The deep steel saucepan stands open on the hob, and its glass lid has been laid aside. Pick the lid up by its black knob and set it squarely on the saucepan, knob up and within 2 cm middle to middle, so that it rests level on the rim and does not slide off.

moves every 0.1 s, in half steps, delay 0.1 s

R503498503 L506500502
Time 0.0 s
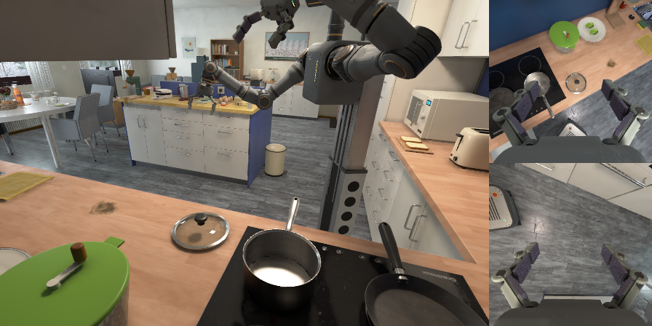C523 R442569579477595479403478507106e528553596 L504491413447573458431491572106e596494408

L502500501
L494504498500500503500e493508499
L479510491501500506500e484520497
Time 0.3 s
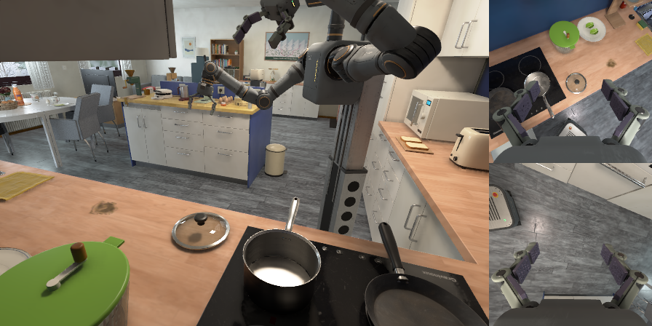C523 R443569579477595479403478507106e528553596 L504491413447573458431491572106e596494408

L460522483504500508500e467542496
L437536473506500512500e454558496
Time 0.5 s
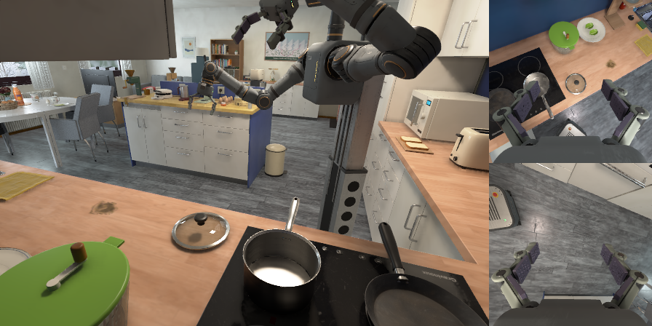C523 R443569579477595479403478507106e528553595 L502492412446573458431490572106e594496408

L418556465507500513500e443578500
L404576456507498516500e435598507
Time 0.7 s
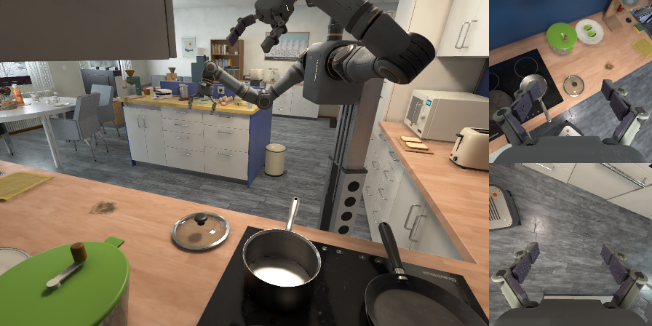C523 R443569579477595479403478507106e528552596 L497494410444572459431486571106e590501407

L395600452507494516500e431616516
L394628450506490515500e428632529
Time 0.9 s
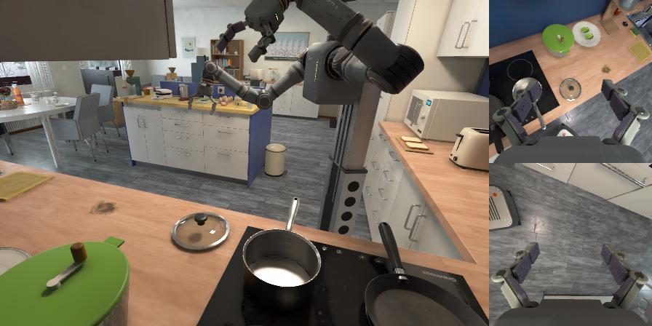C523 R443569579477595479403478507106e528552595 L491498407442571461432483571106e588505408

L395658452504488511500
L405688459502486507500
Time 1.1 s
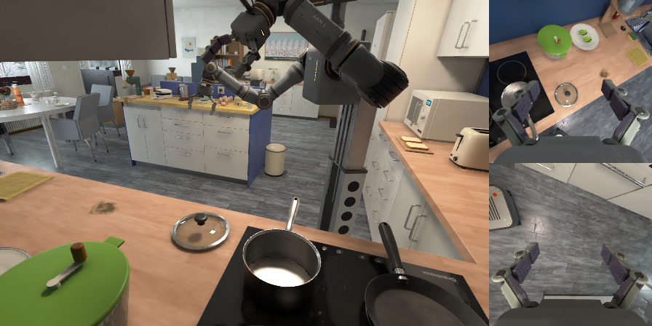C523 R442569579477595479403478507106e528553595 L480510402439569461431478569106e579519411

L419714470500486500500
L437736485498486493500
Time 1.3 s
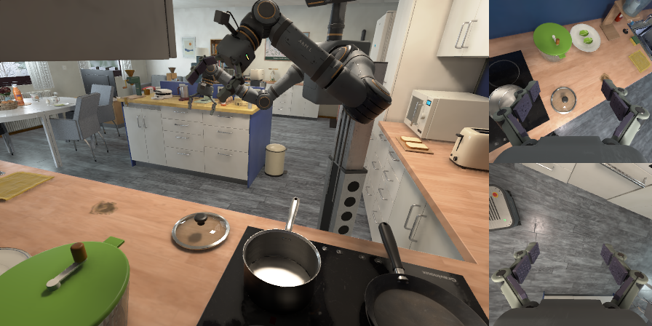C523 R443569579477595479403478507106e528553596 L472524398440569459429476566106e575531415

L459748503494488488500
L480752522494490482500
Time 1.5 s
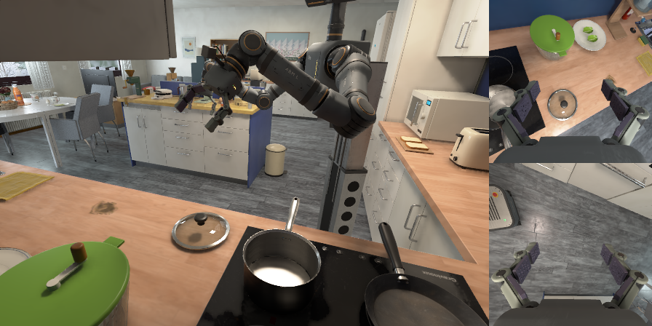C523 R442569579477595479403478507106e528553596 L468538396442569458427477564106e573536419

L497746539491492480500
L513730551490496477500
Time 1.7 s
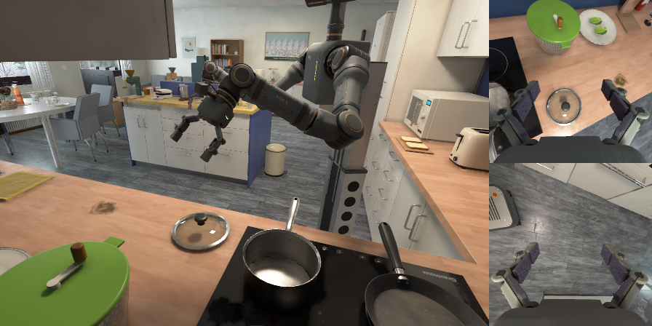C523 R442569579477595479403478507106e528553596 L465562397447572455423482561106e572552431

L522706562490498477500
L528676564492502478500
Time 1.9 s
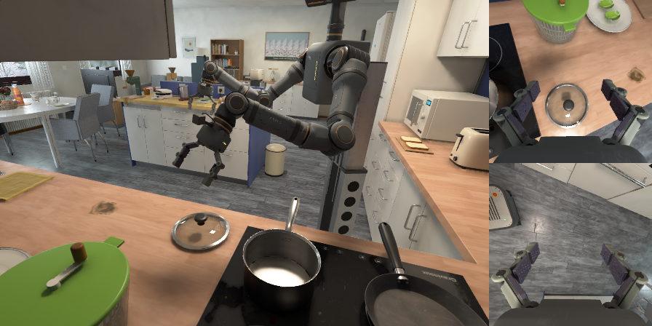C523 R443569579477595479403478507106e528553596 L465580401452574452421488561106e572560439

L528640558492502481500
L524602547494504485500
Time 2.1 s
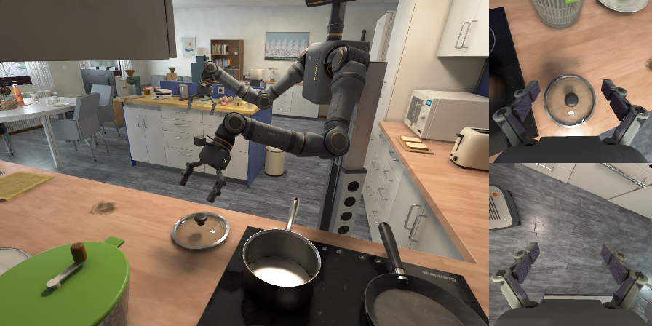C523 R443569579477595479403478507106e528553596 L467594406457575451421495561106e573564446

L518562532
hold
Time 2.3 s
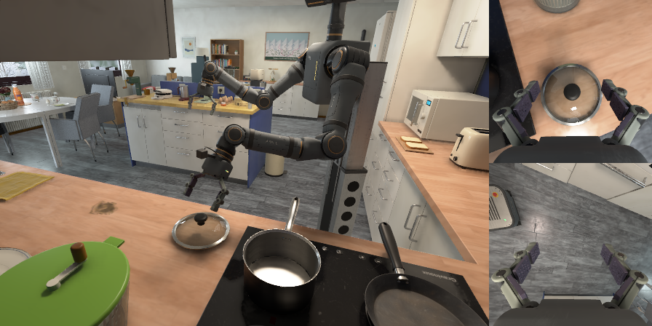C523 R443569579477595479403478507106e528553596 L469601409459576450421498562106e573566449

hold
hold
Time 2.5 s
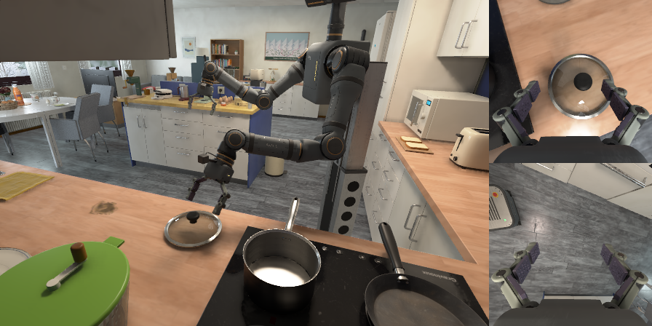C523 R443569579477595479403478507106e528553596 L470604411460576450422500562106e574567451

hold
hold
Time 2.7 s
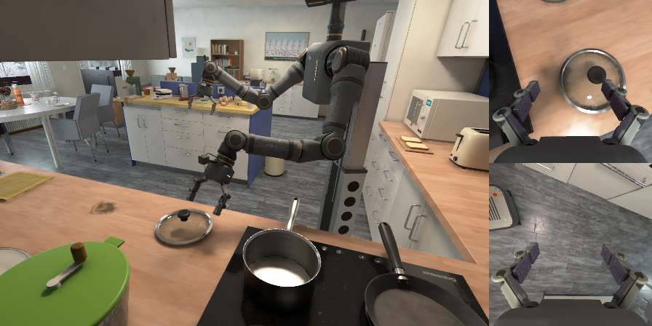C523 R443569579477595479403478507106e528553596 L470605411460576450422500563106e574567451

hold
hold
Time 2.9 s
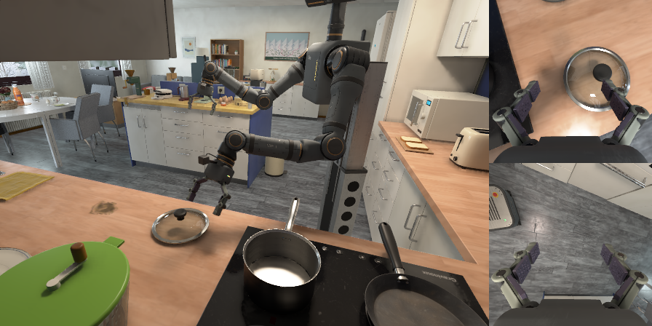C523 R443569579477595479403478507106e528553596 L470605411460577450422500562106e574567451

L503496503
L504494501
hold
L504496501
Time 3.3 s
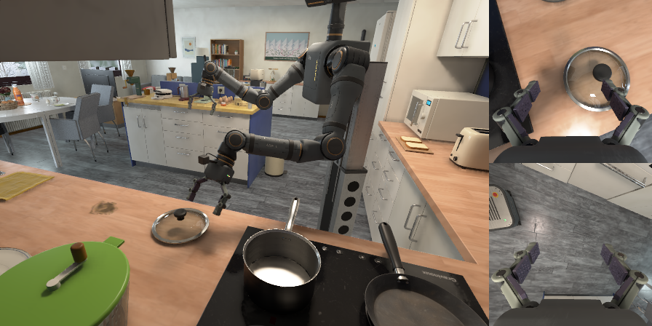C523 R443569579477595479403478507106e528553596 L470605411460576450422500562106e574567451

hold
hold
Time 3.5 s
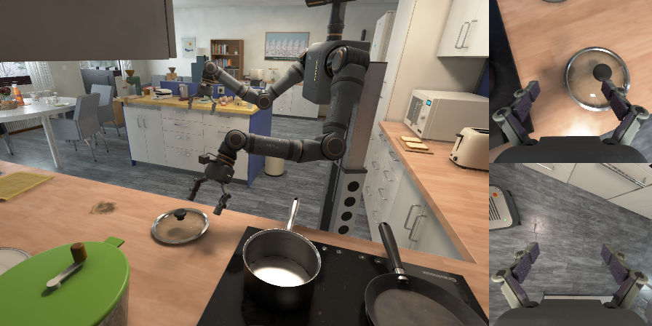C523 R443569579477595479403478507106e528553596 L470604411460576450422500562106e574567451

L493498505
L484498507
L466500514
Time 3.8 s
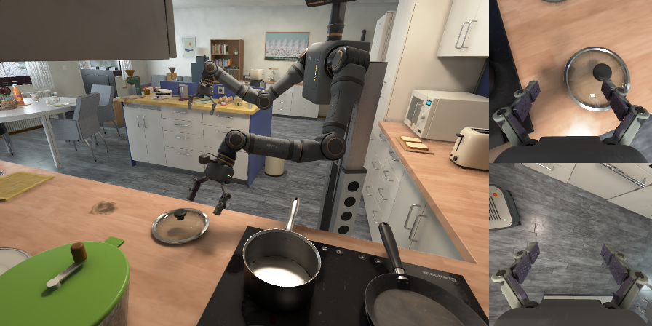C523 R443569579477595479403478507106e528553596 L469604411460577450422500562106e573567452

L449502518
L437506524
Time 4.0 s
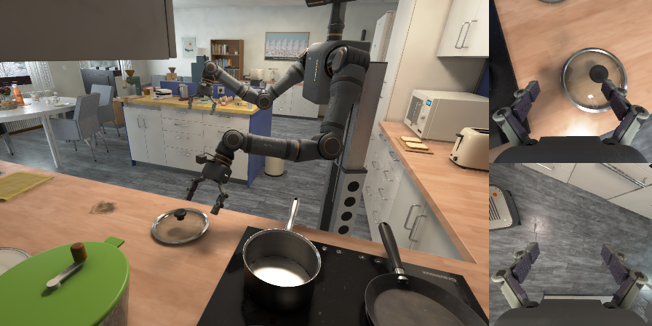C523 R443569579477595479403478507106e528553596 L467605412460577450422500562106e572567452

L432508525500500500500
L439512525
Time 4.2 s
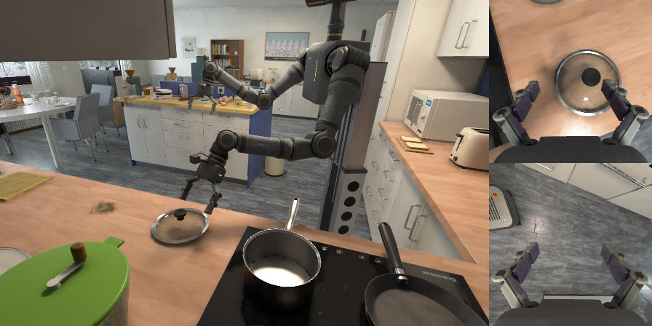C523 R442569579477595479403478507106e528553595 L460606414460577450422500562106e564566457

L450512521
L465512515
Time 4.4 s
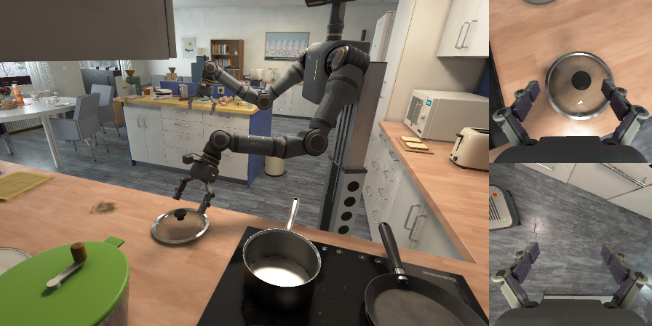C523 R442569579477595479403478507106e528553595 L456607416460577450422500562106e559565460

L480508509
L489506507
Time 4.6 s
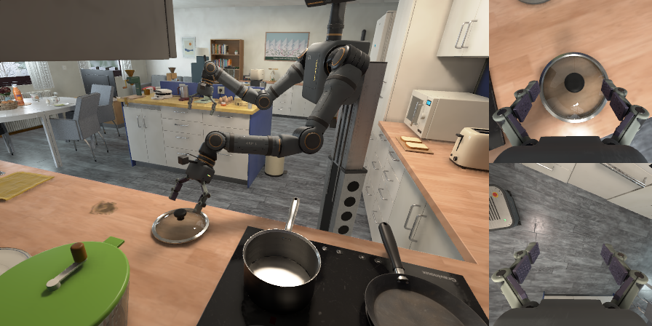C523 R442569579477595479403478507106e528553596 L454608416460577450422500562106e557564460

hold
hold
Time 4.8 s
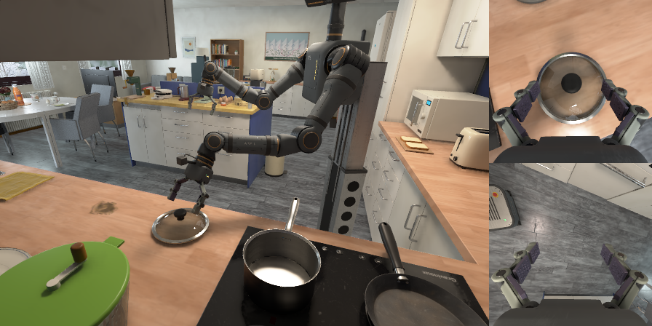C523 R443569579477595479403478507106e528553596 L453608417460577450422500562106e556564461

hold
hold
L501506498500500500460
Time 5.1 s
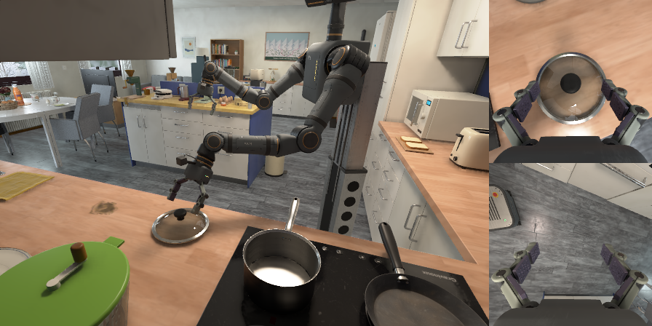C523 R443569579477595479403478507106e528553596 L452608417460577450422500562106e556564461

L500516497500500500460
L498520496500500500460
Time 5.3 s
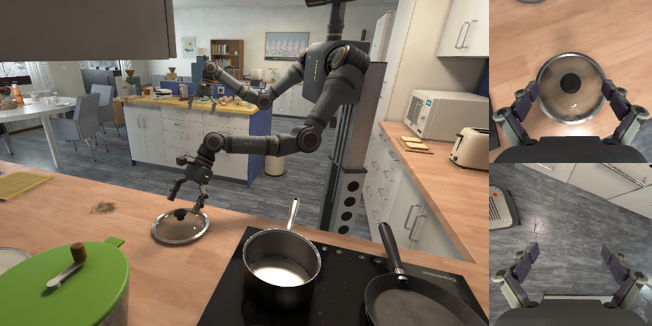C523 R443569579477595479403478507106e528553596 L452609417460577450422500562106e555564461

L498518496
L498510499500500500460
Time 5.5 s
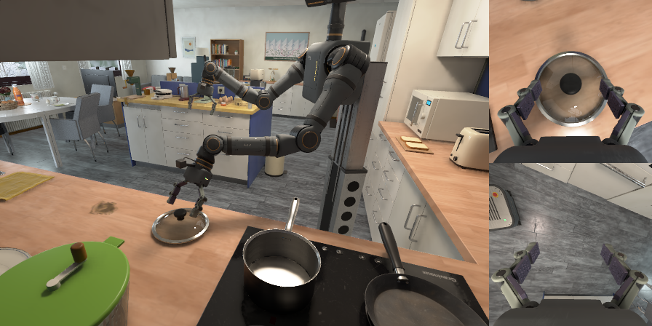C523 R443569579477595479403478507106e528553596 L452611416460577450422500562096e555563461

L500502500500500500460
L502498501500500500460
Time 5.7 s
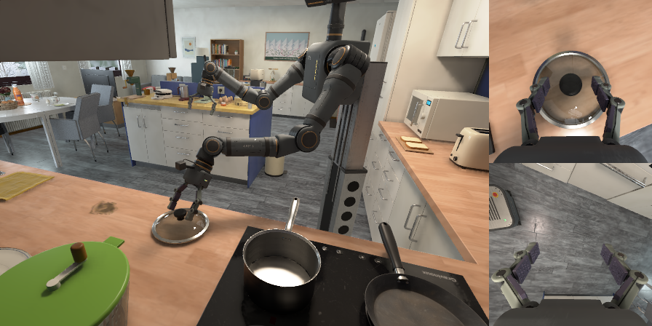C523 R442569579477595479403478507106e528553596 L452612416460577450422500562069e555563461

L504498501500500500460
L504498501500500500460
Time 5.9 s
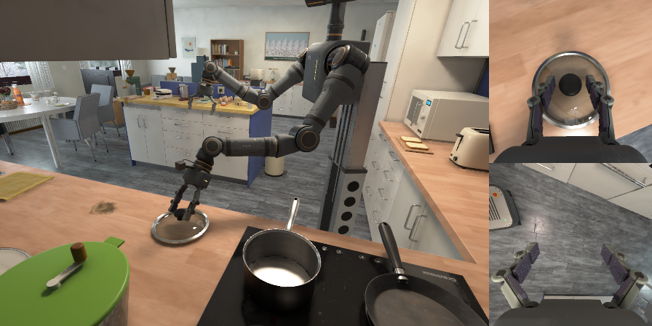C523 R443569579477595479403478507106e528553596 L452612416460577450422500562044e554563462

L504498501500500500460
L503498500500500500490
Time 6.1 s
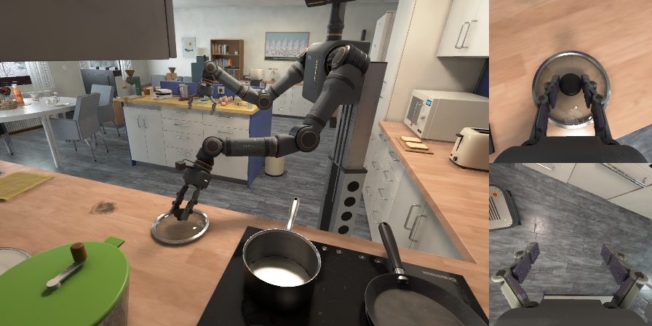C523 R443569579477595479403478507106e528553596 L452612416460577450422500562039e555563462

L503498500500500500490
L503498500500500500490
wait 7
L504490498
L508480496
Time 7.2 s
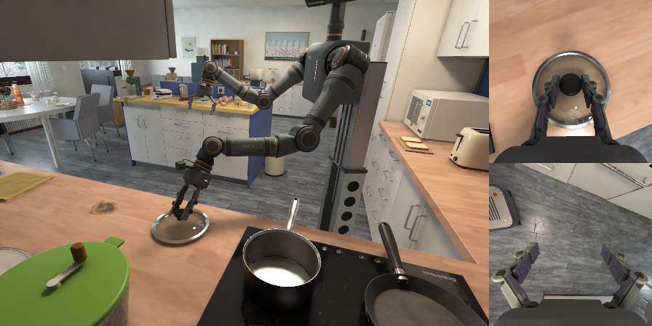C523 R443569579477595479403478507106e528553596 L452612416460577450422500562039e555563461

L512458492499496502500
L517430488499494502500
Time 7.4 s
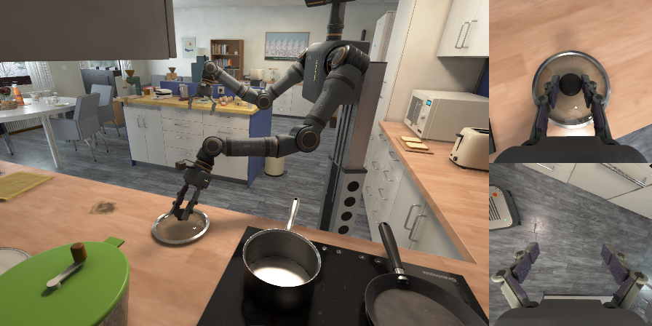C523 R442569579477595479403478507106e528553596 L452611415461577450422500562039e555563461

L527402483499488502500
L539382477499482502500
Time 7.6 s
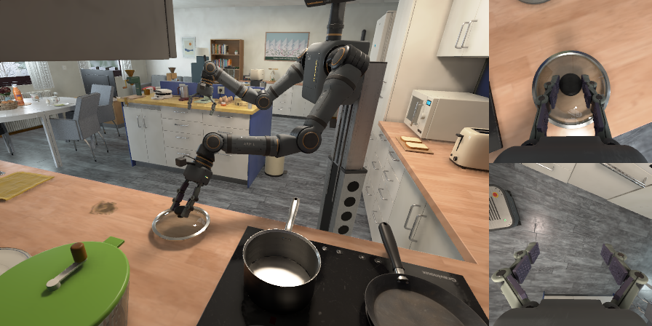C523 R442569579477595479403478507106e528553596 L454605414462577449420500560039e556563459

L553372466499476502500
R503498503 L566372453499472502500
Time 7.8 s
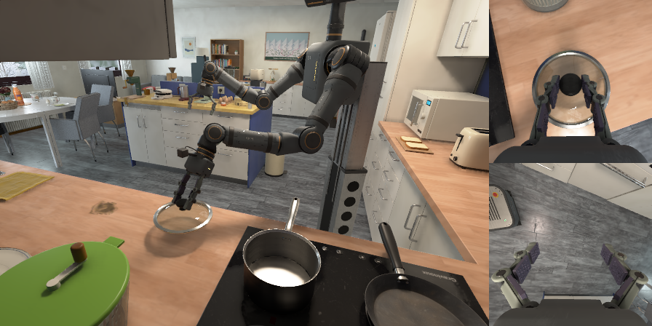C523 R442569579477595479403478507106e528553596 L457596412465577447417500556039e557563457

L582384440499468502500
L595400427499466502500
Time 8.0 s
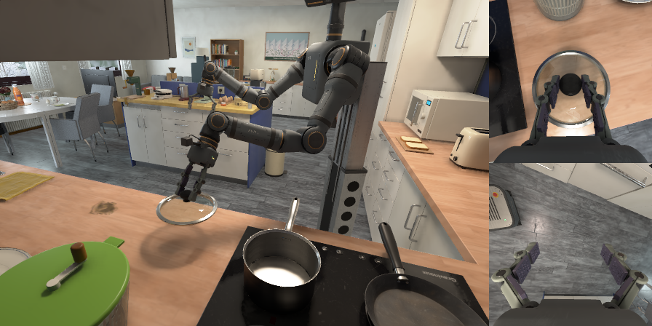C523 R442569579477595479403478507106e528553596 L462587408469577445413500549039e559562452

L606420419497462500500
L617440412497460500500
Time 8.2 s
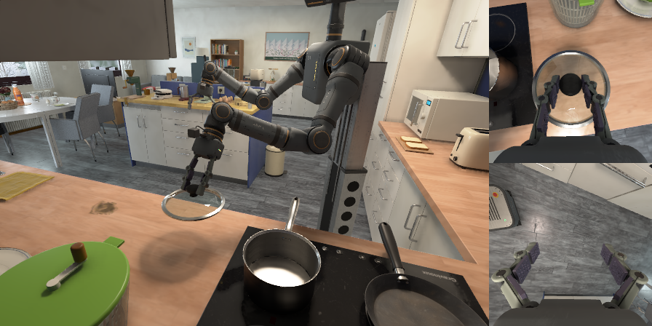C523 R442569579477595479403478507106e528553596 L470580402474577442409500541039e563560446

L623460411497458500500
L625476408498458499500
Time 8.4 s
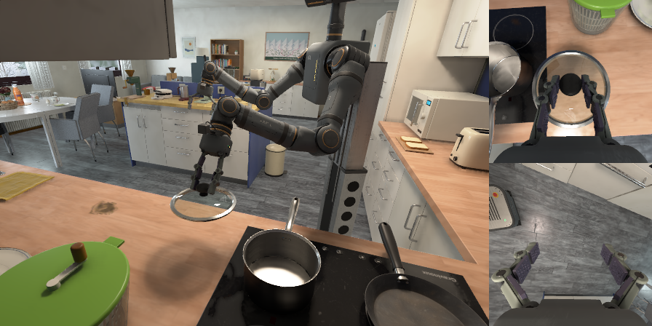C523 R442569579477595479403478507106e528553596 L479577395480577439405500531039e568557438

L626486407498456499500
L626492407498456499500
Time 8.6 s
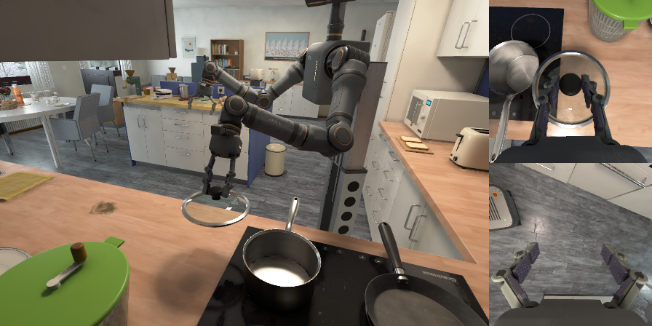C523 R442569579477595479403478507106e528553596 L488577388487577438402500520039e574553431

L623494411498456499500
L616492419497458500500
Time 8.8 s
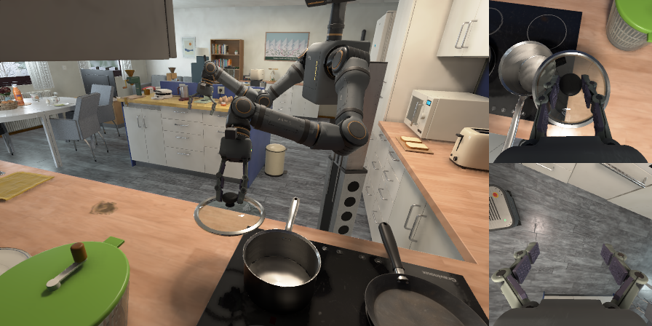C523 R442569579477595479403478507106e528553596 L498577380495577437400500508039e581547424

L605492427497460500500
L594492437498462499500
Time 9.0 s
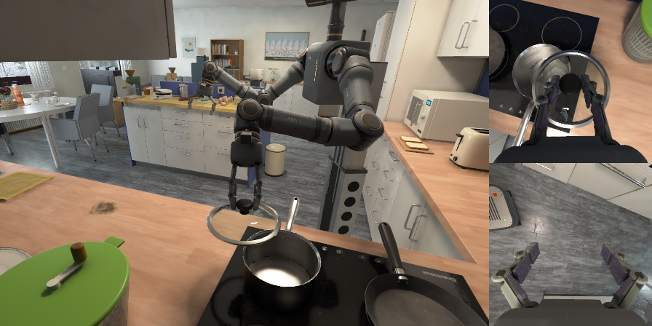C523 R442569579477595479403478507106e528553596 L504577375500577436400500500039e584544421

L582492446498464499500
L570492454498466499500
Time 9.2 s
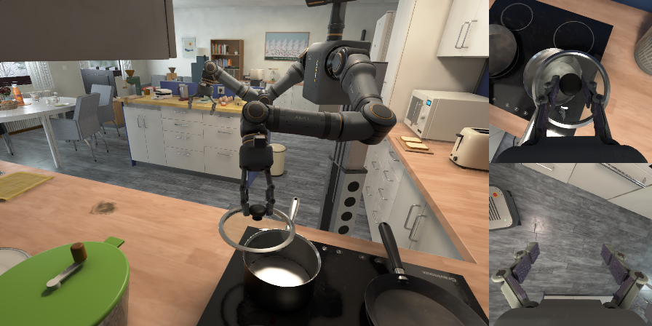C523 R443569579477595479403478507106e528552596 L512577369508577437401500488039e589535415

L559492462498470499500
L549492470500474500500
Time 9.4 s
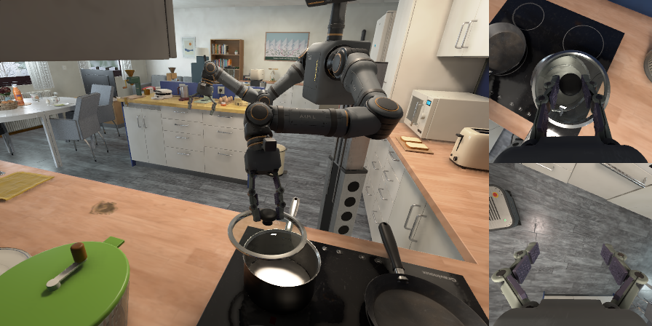C523 R442569579477595479403478507106e528552596 L517577365514577438402500479039e590532414

L540492479500478500500
L533492485499484502500
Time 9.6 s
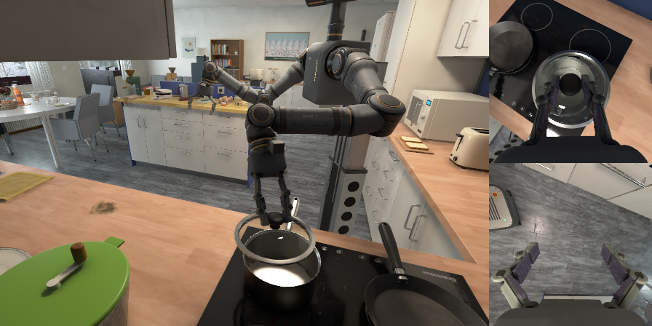C523 R442569579477595479403478507106e528552596 L520577363518577439404500473039e591530413

L523492490
L517492495
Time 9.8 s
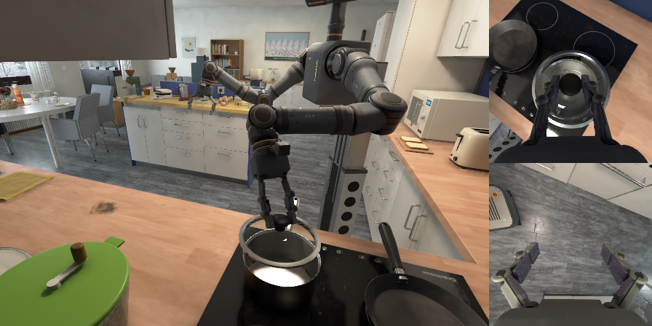C523 R442569579477595479403478507106e528552596 L522577362520577439405500469039e591528412

hold
hold
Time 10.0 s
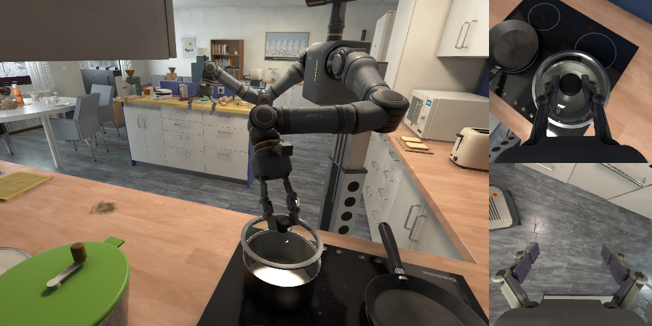C523 R442569579477595479403478507106e528552596 L522577361520577439405500469039e591527412

hold
hold
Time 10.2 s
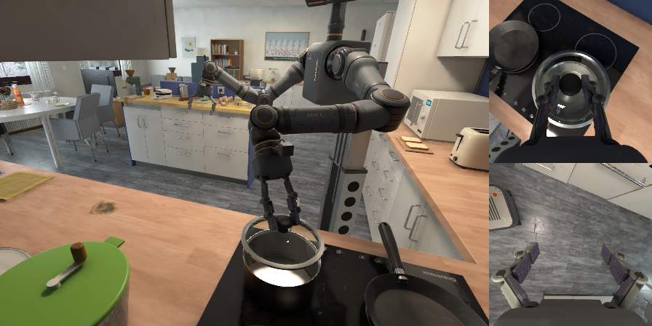C523 R442569579477595479403478507106e528552596 L523577361520577439405500469039e592527412

hold
L506492505
L507492508
L508490509
hold
